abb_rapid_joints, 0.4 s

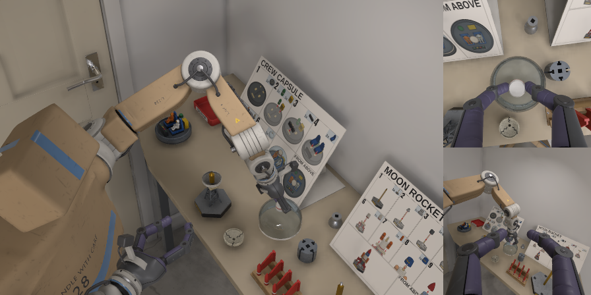R joints 79 26 -32 142 -62 -18 -158, 298 30 482, 28 96 -7, 94 -26 20, 32, tips 0 -25 146, 0 24 147. L joints -54 141 32 104 -54 -1 -83, 453 424 128, 26 22 -94, 65 -76 0, 22, tips 0 19 145, 0 -19 145. Torso joints 517. Base. Camera 562 -607 1362, -18 69 -70, 97 24 -2
T_ROB_R: MoveAbsJ [79.1,26.0,-32.1,142.2,-62.2,-18.1,-158.4], vmax, fine, tool0;
T_ROB_R: g_MoveTo 31.7;
T_ROB_R: Set_thumb [0.0,-24.6,146.2];
T_ROB_R: Set_index [0.0,23.8,146.6];
T_ROB_L: MoveAbsJ [-54.0,141.2,32.2,103.5,-53.9,-1.4,-82.6], vmax, fine, tool0;
T_ROB_L: g_MoveTo 21.8;
T_ROB_L: Set_thumb [0.0,19.2,145.2];
T_ROB_L: Set_index [0.0,-19.2,145.4];
Set_torso [516.9];
Set_base [0.0,0.0,0.0];

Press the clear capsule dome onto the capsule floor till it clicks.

T_ROB_R: MoveAbsJ [79.2,26.0,-32.2,142.3,-62.2,-18.2,-158.2], vmax, fine, tool0;
T_ROB_R: g_MoveTo 32.3;
T_ROB_R: Set_thumb [0.0,-24.7,146.2];
T_ROB_R: Set_index [0.0,24.3,146.2];
T_ROB_L: MoveAbsJ [-51.1,139.1,31.3,105.7,-55.2,-1.5,-82.0], vmax, fine, tool0;
T_ROB_L: g_MoveTo 6.8;
T_ROB_L: Set_thumb [0.0,3.4,139.1];
T_ROB_L: Set_index [0.0,3.2,136.1];
Set_base [0.0,0.1,0.0];
